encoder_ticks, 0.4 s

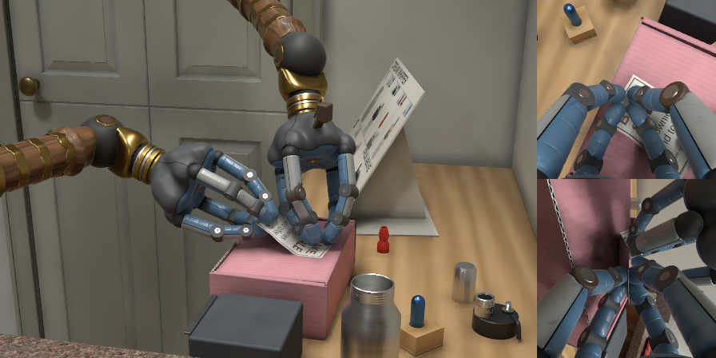R joints 49 33 -114 106 -39 -76 129, 692 -39 115, 93 -9 -34, 17 -73 67, 5, tips 0 -11 179, 12 1 179, 0 13 178, -11 1 180. L joints 29 72 -108 81 84 -36 119, 780 -40 103, 22 -53 -82, -43 -81 41, 11, tips 0 15 179, 15 0 179, 0 -15 179, -15 0 179. Torso joints 455. Base. Camera 934 -1014 494, -22 93 -30, 97 23 0
2610,2426,745,3249,1599,1183,3521,5,0,-11,179,12,1,179,0,13,178,-11,1,180,2378,2871,825,2966,3006,1638,3399,11,0,15,179,15,0,179,0,-15,179,-15,0,179,455,0,0,2048

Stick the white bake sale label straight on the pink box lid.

2649,2465,702,3270,1614,1231,3530,0,0,-5,175,3,-2,174,-1,8,175,-2,0,175,2378,2870,824,2964,3006,1639,3398,13,0,15,179,15,0,179,-3,-17,181,-16,-1,180,454,0,0,2048
